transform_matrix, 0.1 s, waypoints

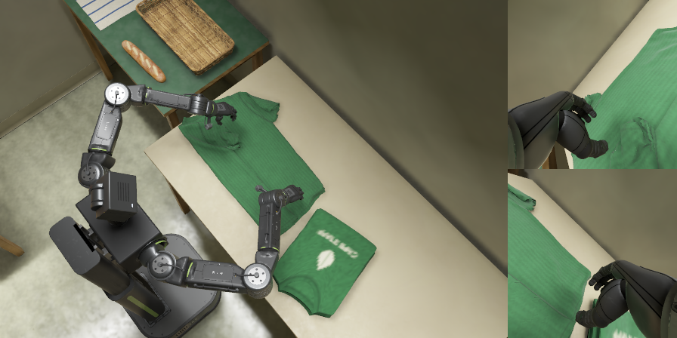R 584 -241 150, 0 0 -100, 100 0 0, 44, tips 13 11 105, 17 68 105, 4 68 105, -11 69 102, -23 70 92. L 614 178 150, 0 0 -100, -97 26 0, 40, tips 13 -13 104, 18 -66 105, 3 -66 105, -11 -66 102, -23 -67 91. Base. Camera 93 -734 2030, 23 33 -92, 77 -64 -4
right matrix: -0.002 1.000 0.005 0.584 1.000 0.002 0.000 -0.241 0.000 0.005 -1.000 0.150; gripper: 0.044; thumb: 0.013 0.011 0.105; index: 0.017 0.068 0.105; middle: 0.004 0.068 0.105; ring: -0.011 0.069 0.102; little: -0.023 0.070 0.092
left matrix: -0.260 -0.966 0.004 0.614 -0.966 0.260 -0.004 0.178 0.003 -0.005 -1.000 0.150; gripper: 0.040; thumb: 0.013 -0.013 0.104; index: 0.018 -0.066 0.105; middle: 0.003 -0.066 0.105; ring: -0.011 -0.066 0.102; little: -0.023 -0.067 0.091
base: 0.000 0.000 0.000

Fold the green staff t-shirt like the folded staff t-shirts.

right matrix: 0.000 1.000 0.007 0.588 1.000 0.000 0.000 -0.241 0.000 0.007 -1.000 0.147; gripper: 0.045; middle: 0.003 0.068 0.105
left matrix: -0.265 -0.964 -0.002 0.617 -0.964 0.265 0.000 0.177 0.001 0.002 -1.000 0.147; thumb: 0.013 -0.014 0.104; index: 0.018 -0.065 0.105; middle: 0.003 -0.065 0.105; ring: -0.010 -0.065 0.102
base: 0.079 -0.003 -0.002
